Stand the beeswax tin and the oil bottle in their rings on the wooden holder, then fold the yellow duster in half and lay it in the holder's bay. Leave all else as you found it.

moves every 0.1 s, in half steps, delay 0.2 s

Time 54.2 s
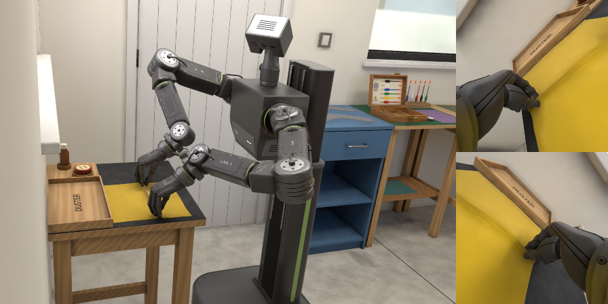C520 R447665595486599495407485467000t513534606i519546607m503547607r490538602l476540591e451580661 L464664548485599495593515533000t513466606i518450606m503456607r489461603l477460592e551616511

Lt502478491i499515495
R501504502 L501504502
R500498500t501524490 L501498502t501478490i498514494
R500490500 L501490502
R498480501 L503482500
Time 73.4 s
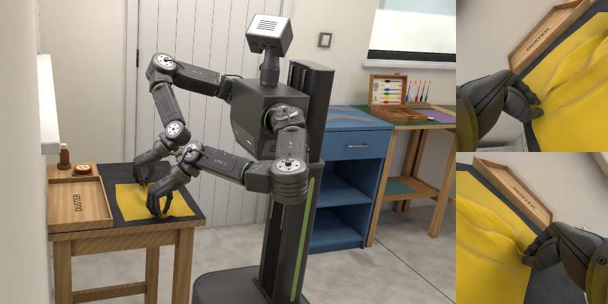C520 R444664594487599495407486465001t513523605i517536603m505537605r489538602l477540592e448584664 L463665548495600498594505535003t513477604i517467602m504457604r489462602l476460592e548617511

Lt502486496m501506499
R501500502t501522493 L501502502t502486495m501506498
R501494502 L501496502t502485495m500506498
R501486502 L503486503m500506498
R500478503i499492496 L503474503m500504499
R500472503 L503466503
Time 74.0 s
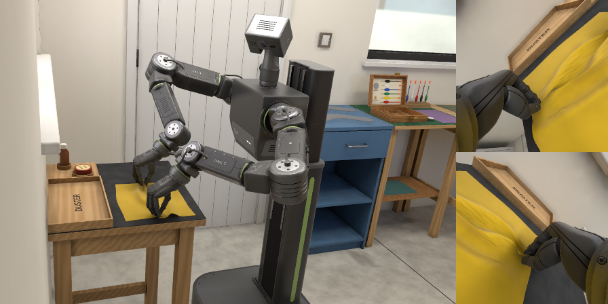C520 R444664594487599495407486465000t513524605i517536603m505537605r489538602l477540592e448584664 L463665548495600498594505535000t512471603i518466603m504462603r489462602l476460592e548617511

R501470502m499496498 L503466503t503487495m500503499
R501476502 L500472503
R501486502
Rt502522492 Lt503486495i499503498m500499499r500496500l500496500
Rm501496498
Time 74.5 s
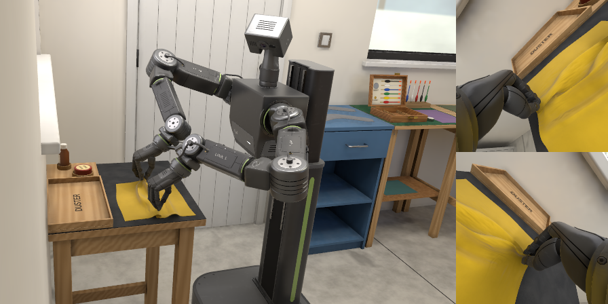C520 R444659594487599495407486465000t513524605i518536603m503537605r489538602l477540592e449580666 L463659548495600498594506535000t512470603i518465603m503465604r489462602l476460592e548615511

Lt503487496i499503498
Lt501498499i499499500m500498500
Lt501503501i500498501m500497501
hold
R501498502 L501498502
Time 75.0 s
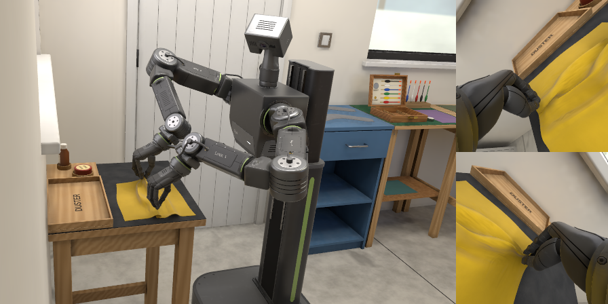C520 R444658594487599495407486465000t513524605i518536603m503536605r489538602l477540592e449580666 L463658548495600498594506535000t512468603i518461604m503462604r489458602l476456592e548615511

Lt501493498i499505498m500501500
L501496502t502486495i498508496m501503498
Lm501504498
Lt501497499i500503499m500501500
Lt501504501i501500500m500499501
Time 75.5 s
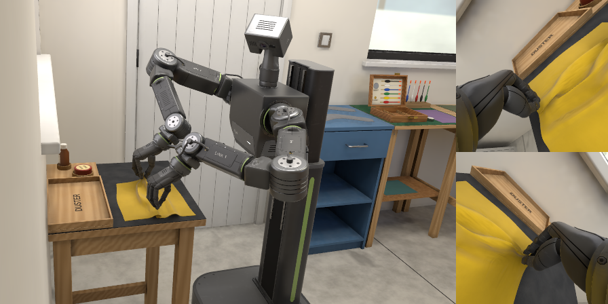C520 R444658593487599495407486465000t513524605i518536603m503536605r489538602l477540592e449580666 L463658548495600498594506535000t512468603i517461604m503461604r489458602l476456592e548615511

Li501500500
hold
hold
L501500504t501501500i500496501m499497501r500498500l500498500
L501504504500500497500t501507501i501487503m499487502r500492500l499490501
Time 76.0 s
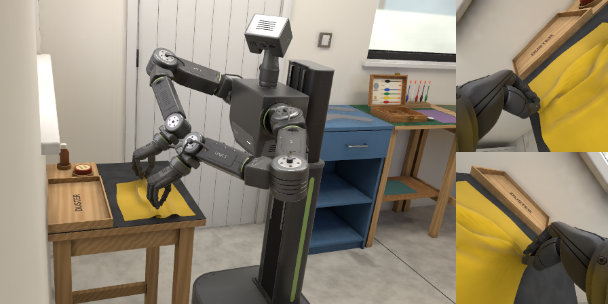C520 R444658593487599495407486465000t513524605i518536603m503536605r489538602l477540592e449580666 L463658548495600498594506535000t512471603i517462604m504460604r489458602l476456592e548615511

L501506504t500513501i501477502m500480501r500483501l499482501
L503506503500500497500t500513501i500476500m500479500r500481500l501482500
L503506503500500497500i500484498m500487499r500487499l501488499
L503506503500500497500r500492499l501493499
L501506502500500497500
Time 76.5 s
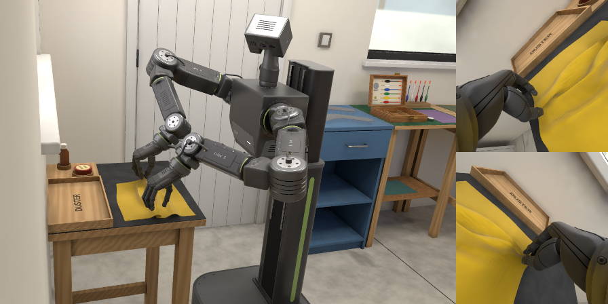C520 R444658593487599495407486465000t513524605i518536603m503536605r489538602l477540592e449580666 L463659548496600499594504535031t512483604i518440606m503439606r489440603l476438593e547615511

L501506502500500497500
L501506502
L503506503502500499500
L501506504502500499500
L503506503502500496500
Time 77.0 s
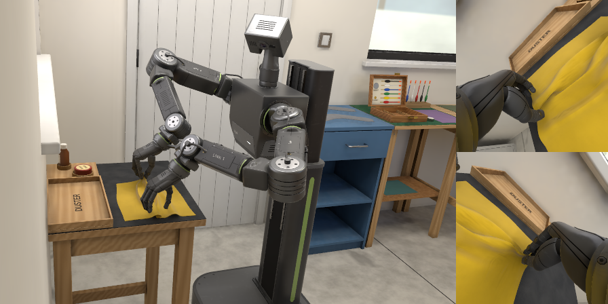C520 R444658593487599495407486465000t513524605i518536603m503536605r489538602l477540592e449580666 L463661548498600499594502535038t513486605i518435605m503436605r489435602l477433592e547616511

L501508502
L501512502
L501516502
L501516502
L501510502
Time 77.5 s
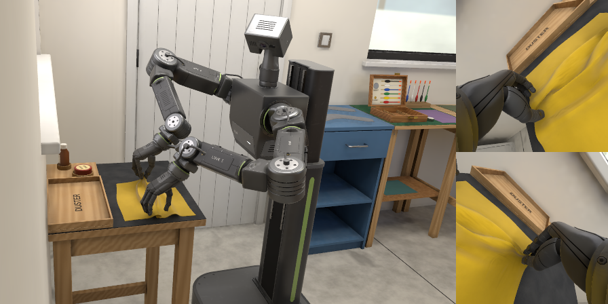C520 R444658593487599495407486465000t513524605i518536603m503536605r489538602l477540592e449580666 L463663548500600500594500535038t513486605i518435605m503436605r489435602l477433592e547616511

L500506503
L503504503t500503500i500497500m500497500r500498500l500497500
L504504505t500501500i500499500m500498500r501500500l501500500
R500498503 L507502505t500506500i500493500m501493500r500495500l500496500
L510502505t500504500i500496500m501496501r500499500l500498500
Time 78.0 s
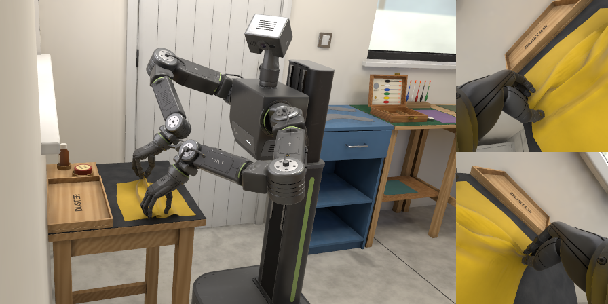C520 R444658593487599495407486465000t513524605i518536603m503536605r489538602l477540592e449580666 L464665548500600500594500535038t512486604i518435605m503435605r489434602l477431592e547617511

L510502505t501510500i500492500m501492501r500495500l500495500
L510502505t501507500i500495500r500499500l501499500
L508502506500500500500t501511500i500492500m500492500r500495500l500497500
L508502506i500498500r500499500l500497499
L508502506t500510499i500496500m500490500r500494500l500496499
